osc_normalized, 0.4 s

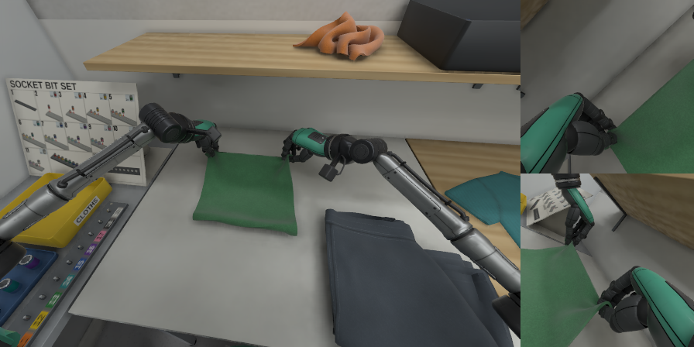R 602 2 899, 28 39 -88, 53 70 48, 0, tips 16 44 123, 23 54 126, 5 53 125, -12 48 122, -28 50 109. L 603 228 900, 17 -1 -99, -98 15 -17, 0, tips 16 -41 125, 22 -55 127, 2 -49 125, -12 -47 122, -28 -49 109. Base. Head 8 38. Camera 141 12 1295, 70 11 -71, 14 -99 -2

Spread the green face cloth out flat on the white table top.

[0.010, 0.002, -0.012, 0.000, 0.000, 0.000, 1.00, 0.000, 0.000, 0.000, 0.000, 0.000, 0.000, 0.000, 0.000, 0.000, 0.000, 0.000, 0.000, 0.000, 0.000, 0.000, 0.010, -0.002, -0.013, 0.000, 0.000, 0.000, 1.00, 0.000, 0.000, 0.000, 0.000, 0.000, 0.000, 0.000, 0.000, 0.000, 0.000, 0.000, 0.000, 0.000, 0.000, 0.000, 0.000, 0.000, 0.000, 0.000, 0.000]
